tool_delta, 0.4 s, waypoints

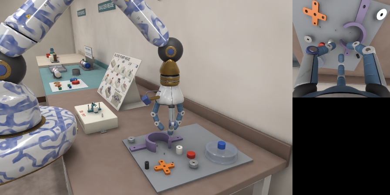R 69 323 657, 0 100 0, -8 0 100, 33, tips 0 -25 146, 21 12 146, -21 12 146. Base. Camera 411, -1 31 95, 100 2 0

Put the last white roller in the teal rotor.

R469471521500500474501t500500500i500500500m500500500 B501500500
